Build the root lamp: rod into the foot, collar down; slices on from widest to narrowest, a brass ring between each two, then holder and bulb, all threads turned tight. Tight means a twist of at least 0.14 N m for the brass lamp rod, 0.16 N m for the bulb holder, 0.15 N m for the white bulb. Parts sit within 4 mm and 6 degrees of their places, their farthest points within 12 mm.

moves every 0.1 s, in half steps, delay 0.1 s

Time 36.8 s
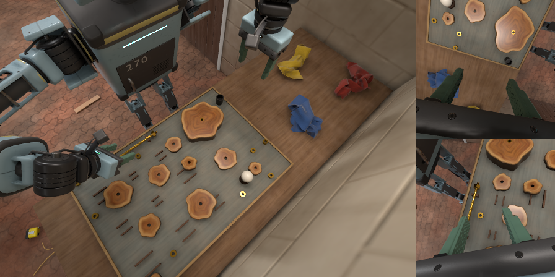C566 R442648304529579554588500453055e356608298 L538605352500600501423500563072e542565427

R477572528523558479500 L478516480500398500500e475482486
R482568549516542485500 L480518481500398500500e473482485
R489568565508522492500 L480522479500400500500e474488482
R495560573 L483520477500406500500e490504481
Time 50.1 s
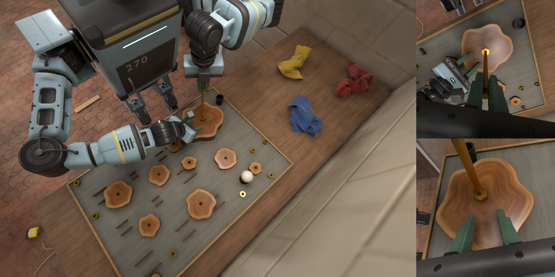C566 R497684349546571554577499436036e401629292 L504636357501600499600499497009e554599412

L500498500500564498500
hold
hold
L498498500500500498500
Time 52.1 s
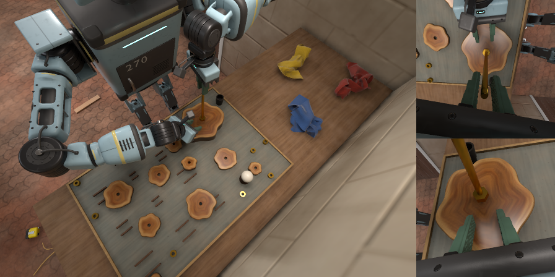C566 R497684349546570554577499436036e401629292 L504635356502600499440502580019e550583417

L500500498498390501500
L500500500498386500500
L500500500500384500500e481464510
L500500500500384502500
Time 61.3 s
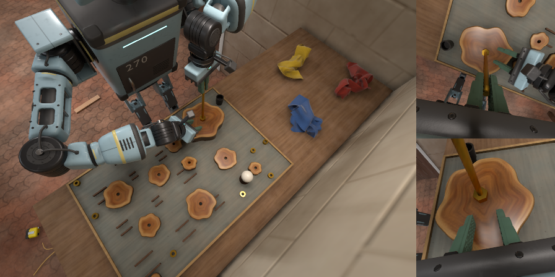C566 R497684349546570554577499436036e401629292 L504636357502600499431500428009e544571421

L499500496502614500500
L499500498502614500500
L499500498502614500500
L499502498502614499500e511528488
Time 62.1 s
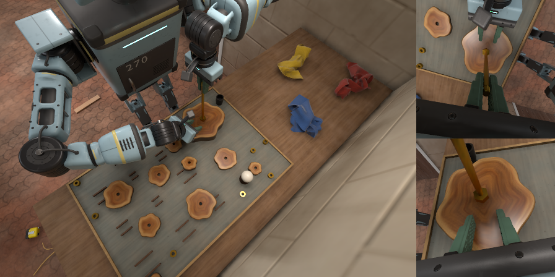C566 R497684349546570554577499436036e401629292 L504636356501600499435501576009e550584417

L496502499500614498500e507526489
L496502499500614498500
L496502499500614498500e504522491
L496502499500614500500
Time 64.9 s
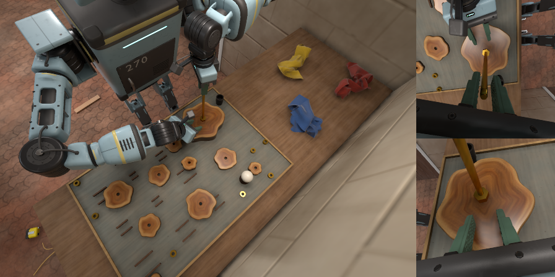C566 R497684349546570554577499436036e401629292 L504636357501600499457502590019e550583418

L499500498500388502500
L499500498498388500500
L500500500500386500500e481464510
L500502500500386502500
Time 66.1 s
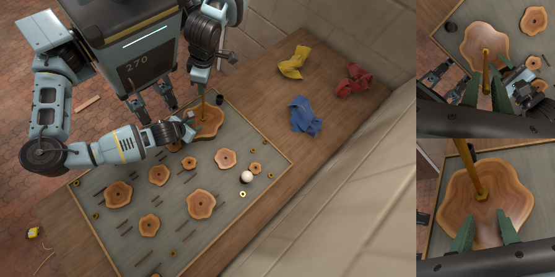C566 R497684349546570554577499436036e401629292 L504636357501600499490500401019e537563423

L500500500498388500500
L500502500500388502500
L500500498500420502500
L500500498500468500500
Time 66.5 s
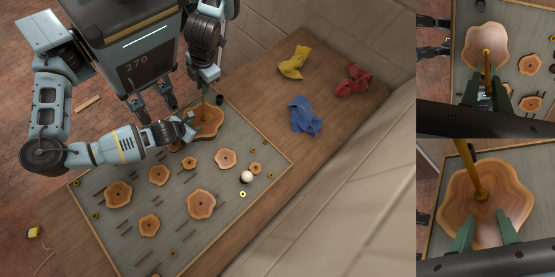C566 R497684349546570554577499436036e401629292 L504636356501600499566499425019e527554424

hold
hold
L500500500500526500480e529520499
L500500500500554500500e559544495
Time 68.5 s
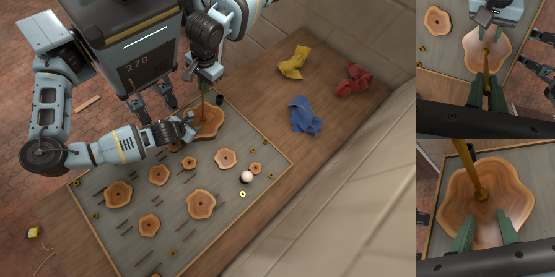C566 R497684349546570554577499436036e401629292 L504636357501600499434501575009e550584418

L496502499500612500500
L496502499500614500500e510526494
L496502499500614500500
L494502499500614498500
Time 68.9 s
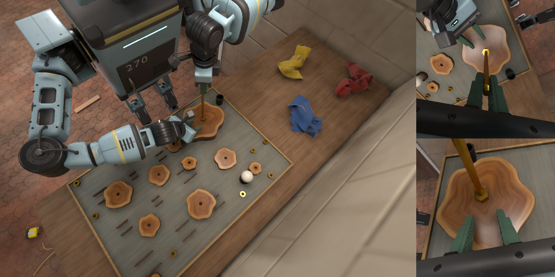C566 R497684349546570554577499436036e401629292 L504636356501600499514500599009e552589416

L494502501500614498500e502520490
L494502501500614500500
L496502501500614500500
L496502501500614500500
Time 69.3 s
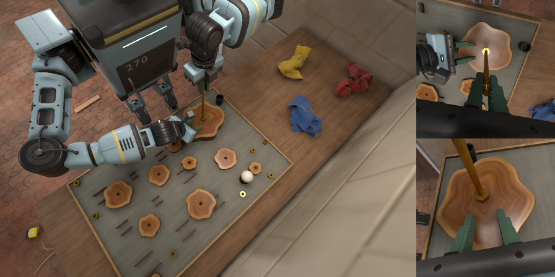C566 R497684349546570554577499436036e401629292 L504636356501600499584499554009e553594414

L495502503500614498500e502520492
L495500503500610498500
L495500503502574499500
L495500503502530499500
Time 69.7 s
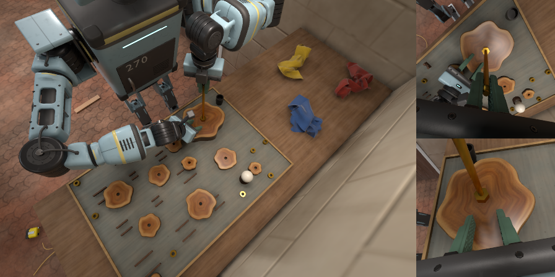C566 R497684349546570554577499436036e401629292 L504636356501600499597499477009e554599412

hold
L497500503
L497500503500498500511
L497500503500480500500
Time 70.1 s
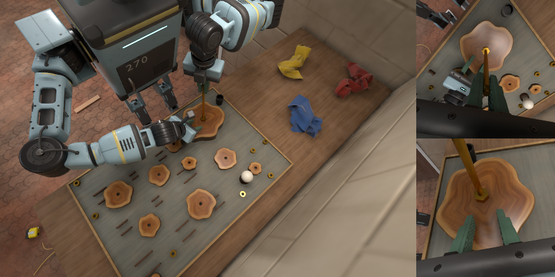C566 R497684349546570554577499436036e401629292 L504636356501600499596499471010e553600411

L498500501500456500500
L499500498500426500500e497482503
L500500498500400500500
L500500500500390502500e498474510
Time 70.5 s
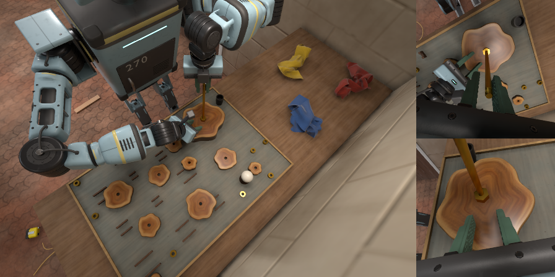C566 R497684349546570554577499436036e401629292 L504636356501600499599499513020e553598412

L500500500500388502500
L500500500500386502500
L499500498498386501500
L500500498498388500500e492470508
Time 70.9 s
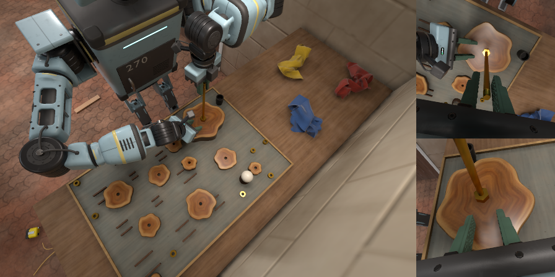C566 R497684349546570554577499436036e401629292 L504636356501600499555500584020e553593414

L500500498500388500500
L500500500500386502500
L500502500500386502500e492474508
L500500500498388501500
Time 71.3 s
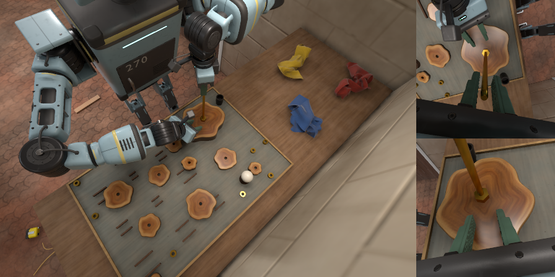C566 R497684349546570554577499436036e401629292 L504636356501600500472501596020e551588416

L498500500498388501500
L500502498500386502500e488470507
L500500498500390500500
L500500500498426500500
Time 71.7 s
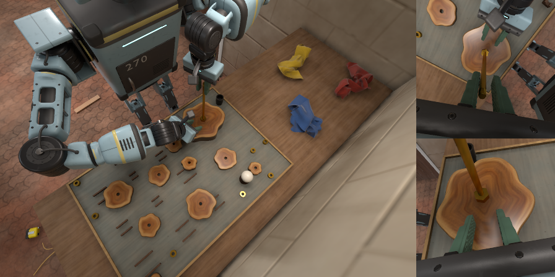C566 R497684349546570554577499436036e401629292 L504636356501600499409501541020e549581418

L500504500500472500500
hold
L500498498500500500500
hold
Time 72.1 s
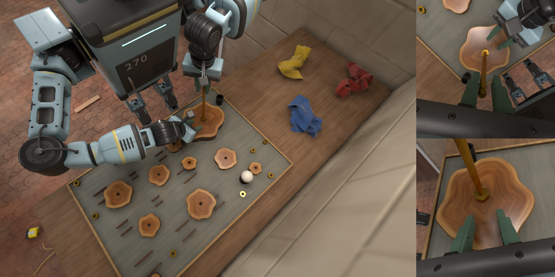C566 R497684349546570554577499436036e401628292 L504636356501600499402502520020e548579419

L502500499
L506502499
L506502499
hold
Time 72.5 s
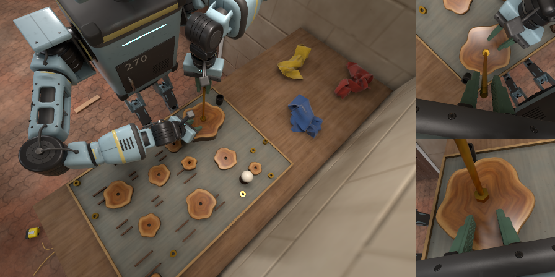C566 R497684349546570554577499436036e401628292 L504636356501600499402502519020e548579419

hold
L500500500500524500479
L500500500500552500500
L500500498502580499500
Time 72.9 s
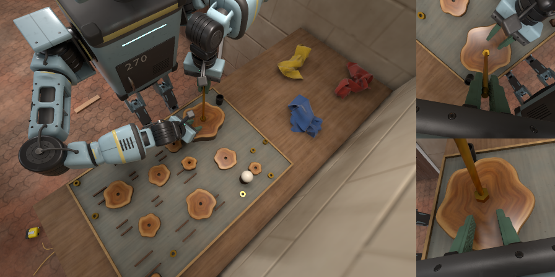C566 R497684349546570554577499436036e401628292 L505636356501600499405501532010e549580419

L500500498500602498500e508522492
L500500498500612498500
L500500498500614498500
L502500499500614498500e509522496
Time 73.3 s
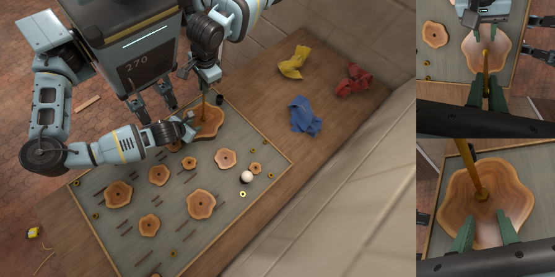C566 R497684349546570554577499436036e401629292 L504637356501600500454501589009e551585417

L502500499500614498500
L500500498500612498500
L500500498500612498500
L500500498500614498500e505520495
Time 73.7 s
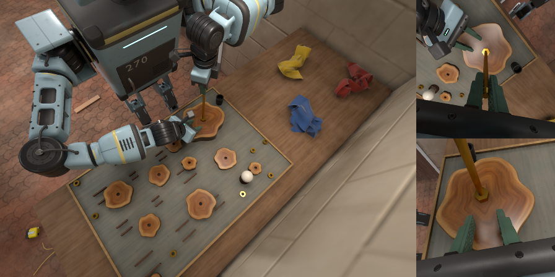C566 R497684349546570554577499436036e401629292 L505637356501600500538500593009e553591415

L500500498500614500500
L500500498500614498500
L500500498500606498500
L500500500502566499500e501508496
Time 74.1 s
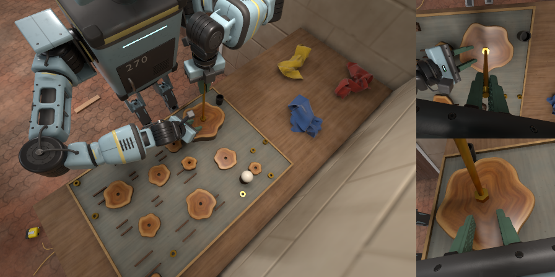C566 R497684349546570554577499436036e401629292 L505637356501600499595499532010e554596413

L500500500502524499500
hold
hold
R507494512498498501500 L500500500500500500520
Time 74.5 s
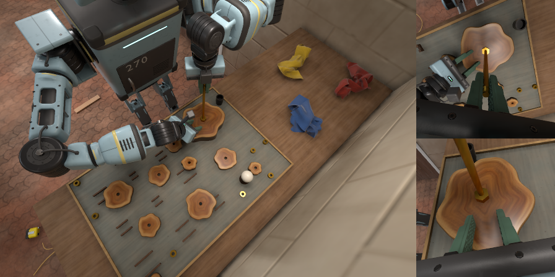C566 R497684349546570554577499436036e401629292 L505637356501600499599499513009e554598413

R521482525498496501500
R531480536
R533490536500498500500 L502496500
R526506531 L502480500
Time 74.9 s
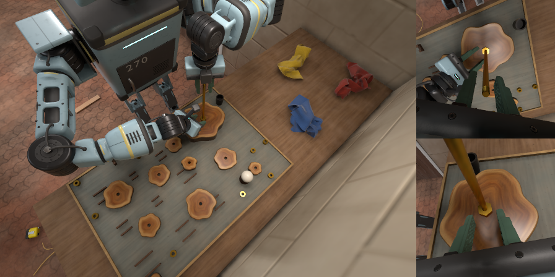C566 R502681355545571554578499437036e407627292 L505636356501600499599499513029e554598413

R516516520 L500462500e490464506
R506512510 L498452500e485446511
R501504502500500500500 L498448500
L500456502
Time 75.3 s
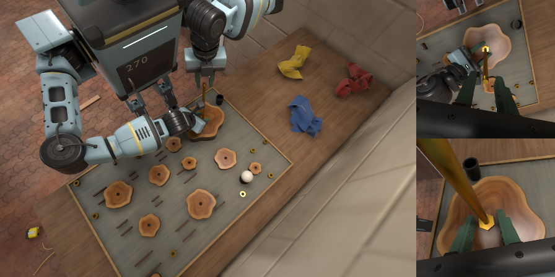C566 R505683359544571555578499438036e413628294 L505627356501600499599499513029e552591414

L502468500e491476504
L502482499e493480504
L500494500e497490503
hold
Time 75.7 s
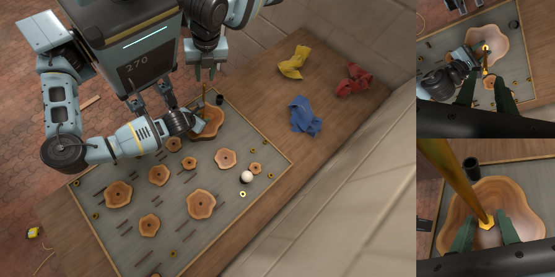C566 R505683359544571555578499438036e413628294 L505622356501600499599499513029e550586415

hold
R500500500500500500464
hold
hold
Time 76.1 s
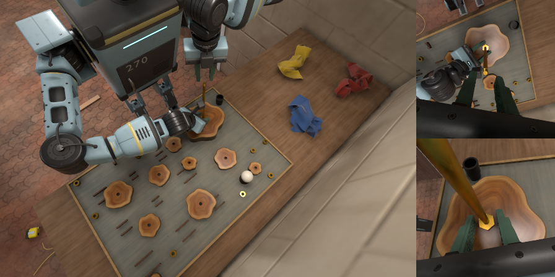C566 R505683359544571555578499438027e413628294 L505621356501600499599499513029e550585416

hold
R500500498500502500500
R500500498500516500500
R501500496500530500500e497466497
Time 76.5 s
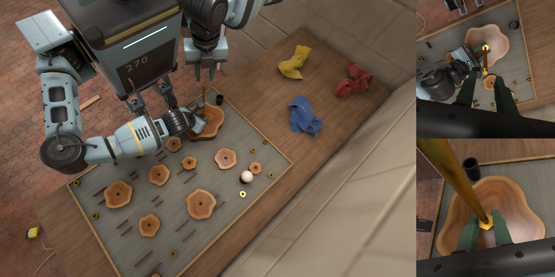C566 R505683359545571554577499436023e413628294 L505621356501600499599499513029e550585416

R501500496500536500500
R501500496500536500500
R500500498500536500500
R500500498500536500500
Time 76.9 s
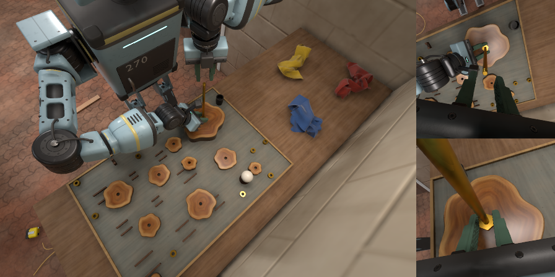C566 R505683358558571540558499419023e412623294 L505622356501600499599499513029e550585416

R500500498500538500500
R502500499502536500500e501538504
R502500499502524500500
hold
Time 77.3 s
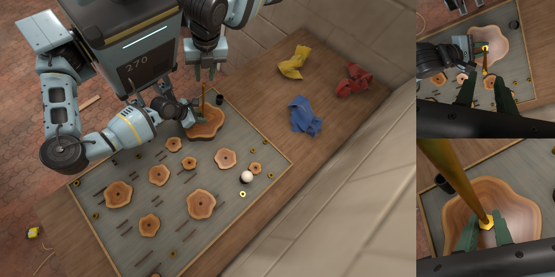C566 R505683358566571525536499407024e412630294 L505621356501600499599499513029e550585416

hold
R500500498500502500540 L520490513502498499500
R500500500500502500540 L539478528504490499500e511476540
R500500500500502500540e500498500 L551480537511464505500e511472550
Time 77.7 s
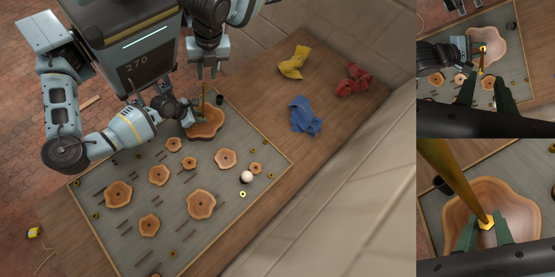C566 R505683357566571524535499406033e412631294 L508620358501600500599499514029e551585417

R498496500500500500540e497500497 L556490542519434508500e514486544
R481484494500500500540e481492492 L558508542524418512500e523508542
R468462480498500500540 L558514542523416516500e527514551
R465462457496500507527 L554528541520416519500e534528555
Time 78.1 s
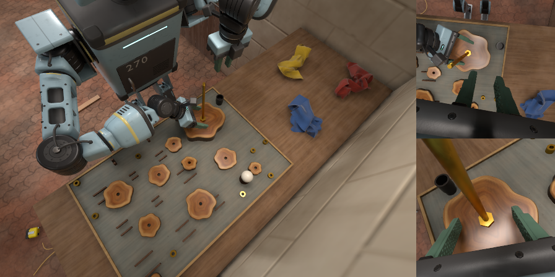C566 R503680356566571523534499406090e410629293 L520619367491599512580500561029e554582427

R473470432494498515500 L549536538517416523500e536536564
R488488409494498517500 L546544533513418524500e534538576
R502506394494498517500 L545548529509420525500e530544581
R509506389494498517500 L541544526504422526500e526550590
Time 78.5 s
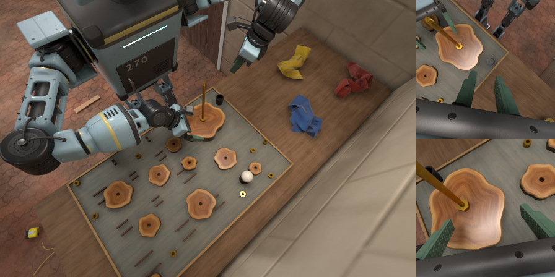C566 R498676340558578521535499406110e401617291 L531628375465593510528500596029e562589442

R509508389492498519500 L541544526500424525500e520556597
R509510391492498519500 L539546526497424524500e511554603
R509510391492498519500 L539544526493426523500e500550607
R509506391492498517500 L540538524489428522500
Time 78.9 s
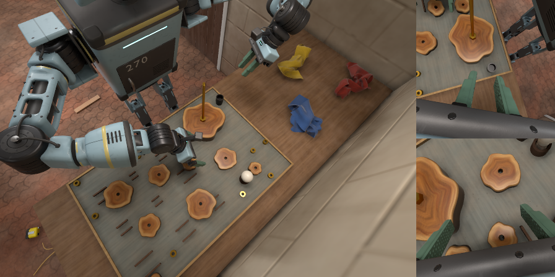C566 R500678315547587517537498407110e400613291 L540638381450585483469501595029e566601463

R507510391492498517500 L540540524487430520500
R507512389492498517500 L536538521488436518500
R509508391490500516500 L533532518487444513500
R508508395490500516500 L529530517490460508500
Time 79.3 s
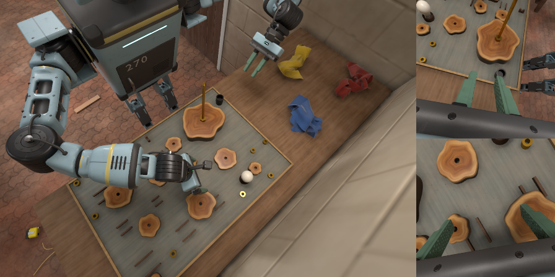C566 R502680290535593513538498408110e406615292 L548646386455574450426501567029e563612486

R508508405492498515500 L523524516495478505500
R506508423495500511500 L512514509498490501500
R505506444
R503502470498500501500 L500500500
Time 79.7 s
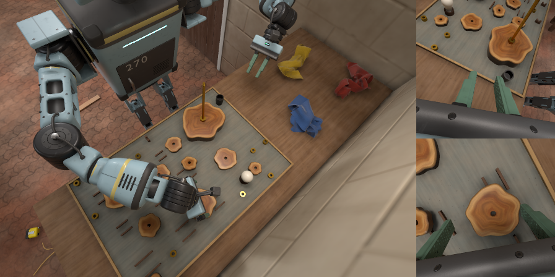C566 R503681272526596509539498408110e417617295 L552650388462571440416501555029e558616496

hold
hold
R500500498
hold
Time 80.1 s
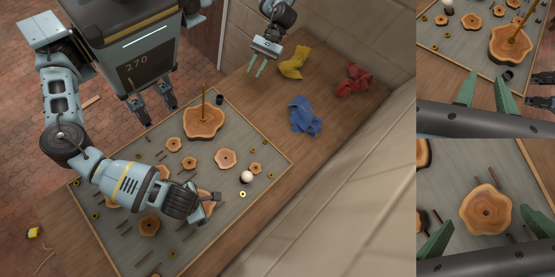C566 R504681270526596509539498408110e420618296 L552650388462571441416501555029e558616496

hold
R483512494498500501500
R467526490497500503500
R469542491499500504500
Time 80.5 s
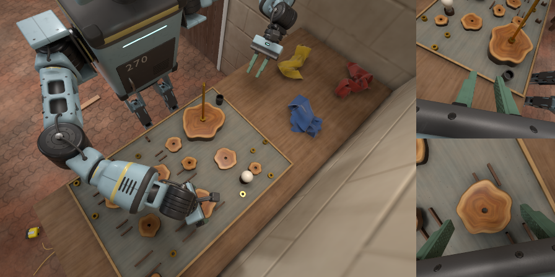C566 R501683268525597507539497408110e419618296 L552650388462571441417501555029e558616496

R481550492499500504500
R493544496
R500530500
R500516502
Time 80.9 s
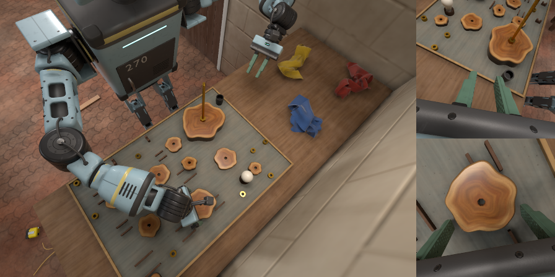C566 R498692267523597507540497408110e416622295 L552650388462571441417501555029e558616496

hold
hold
hold
R500500498500502502460
R500500498500502500460
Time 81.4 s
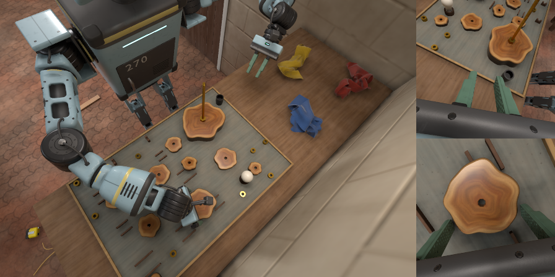C566 R498694267523597507540497408110e417623295 L552650388462571441417501555029e558616496

R500500500500500500460
R500500500500500500490
R500500500500500500490
R500500500500500500490
R500496500
R500474502
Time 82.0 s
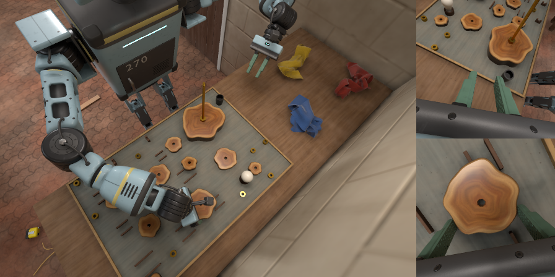C566 R498694267522597507539497408101e417623295 L552650388462571441417501555029e558616496

R500448508
R501432531500498502500
R500428553
R501426566500498502500
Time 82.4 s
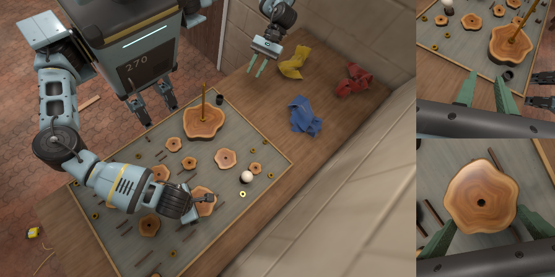C566 R498684270522597507539497408101e415618294 L552650388462571441417501555029e558616496

R499428574501498502500e486448499
R500428578501498504500
R500428578499498504500
R500426578499498504500
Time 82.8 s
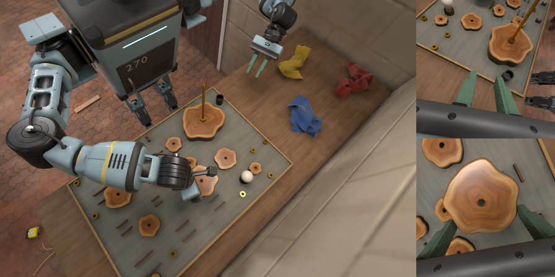C566 R498668286520598506540498409101e411607294 L552651388462571441417501555029e558616496

R499428576
R501428576500498502500
R501430576499496504500
R500430578
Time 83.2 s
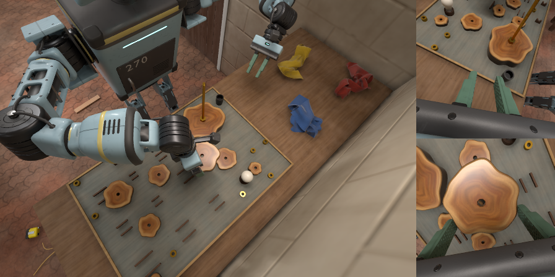C566 R498652303518598505542497409101e411597296 L552650388462571441417501555029e558616496

R500428578500498502500e515448524
R499428576499498504500
R499428576
R500434570501498502500
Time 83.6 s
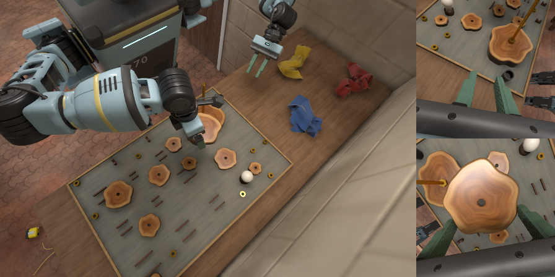C566 R498636320515599505543498410101e414586301 L552650388462571441417501555029e558616496

R502440564501498502500
R500452551
R500464537
R500482518
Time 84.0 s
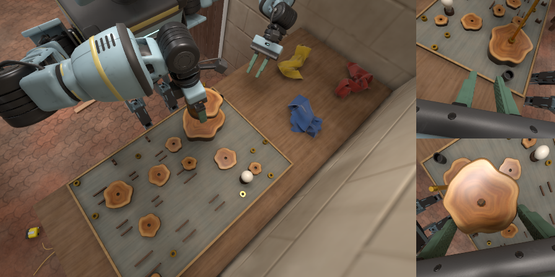C566 R498623334513599505544499410101e418579307 L552650388462571441417501555029e558616496

R501494506
R500500500
hold
R501500504
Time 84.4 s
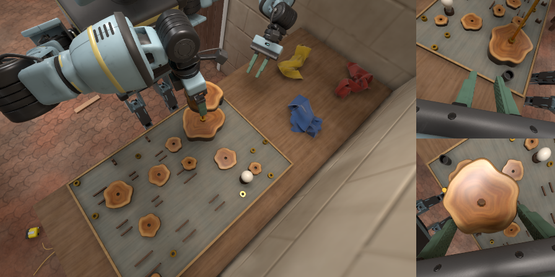C566 R498621336513599505544499410101e418577308 L552650388462571441417501555029e558616496

R500500525
R501502548
R502502562
R502502564e515480522
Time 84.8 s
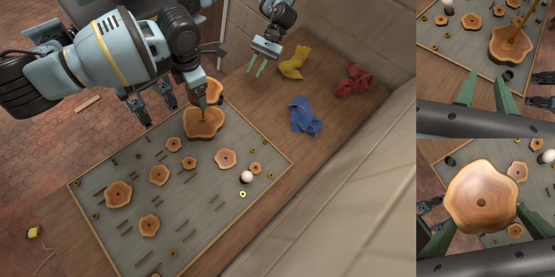C566 R498622343513599505544499410101e420576309 L552650388462571441417501555029e558616496

R501506549
R501510531
R501508515
hold
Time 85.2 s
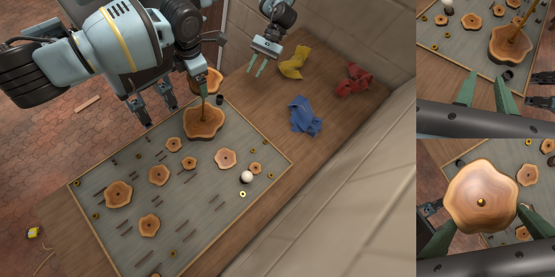C566 R498623353513599505544499410101e423573313 L552650388462571441417501555029e558616496

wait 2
R500500500
R498502501
R498506501
R500510500
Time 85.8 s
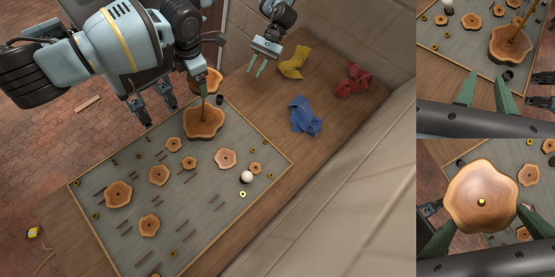C566 R498624353513599505544499410101e423574313 L552650388462571441417501555029e558616496

R500510500
R500506500
hold
hold
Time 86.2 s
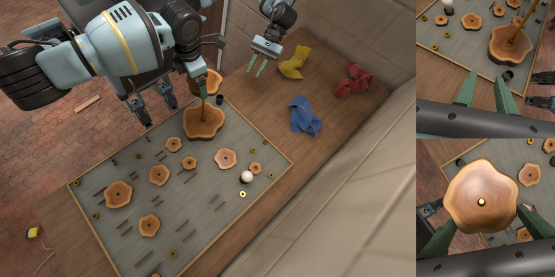C566 R498625353513599505544499410101e423574313 L552650388462571441417501555029e558616496

hold
R500502500
R500504500
R502512500
R502516500
hold
